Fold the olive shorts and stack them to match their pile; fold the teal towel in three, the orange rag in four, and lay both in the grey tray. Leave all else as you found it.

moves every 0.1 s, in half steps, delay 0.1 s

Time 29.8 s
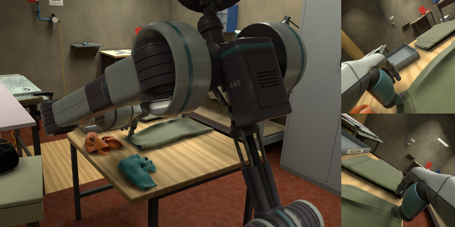C519 R522656730481594528447466578039t521529653i530588655m506588654e626581620 L450656650483595526554531421039t521471653i530412655m506412654e409595519

hold
R500500498507500505500 L500502500502500502500
R500500498513500509500 L500502502502500504500
R500502498515500510500 L498502502502500504500
R498500502515500510500 L495500507504500504500
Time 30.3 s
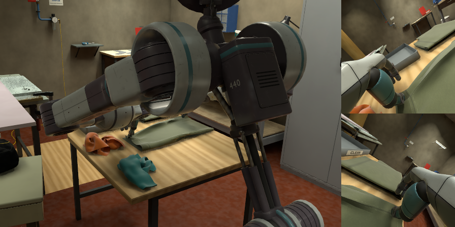C519 R521656730478592532448461576039t521528653i530588655m506588654e628585618 L450657650482595526553532422039t521472653i530412655m506412654e409596519

R495502507515500510500 L493504509504500502500
R493502511513500509500e491556475 L491502513504500502500
R493502513511500507500 L490500515504500504500
R492502515 L490500515504500504500
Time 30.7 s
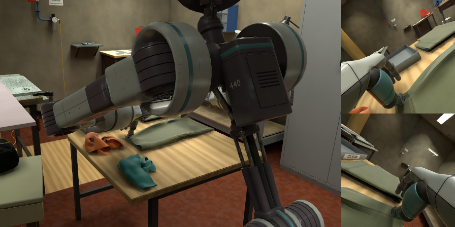C519 R520656732472587541451450572039t521528653i530588655m506588654e628595613 L448657652480594529553535423040t521472653i530412655m506412654e410596520

R490500517 L490500515t501501500
R488496515 L488498515e501490508
R490492515 L488494515
R492484515 L488488515
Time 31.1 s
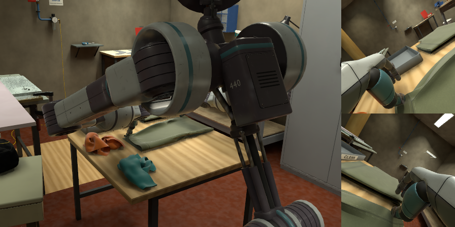C519 R518656735470585543452448570039t521528653i530588655m506588654e624597613 L446657655479593531552537423041t522473653i530412655m506412654e410596521

R493478511498500498500 L491480513t500499500
R493468511494500497500 L495468511
R495452507489500493500 L497450506498500498500e489472507
R498436502485500490500e507422531 L498436504493500495500e485460510
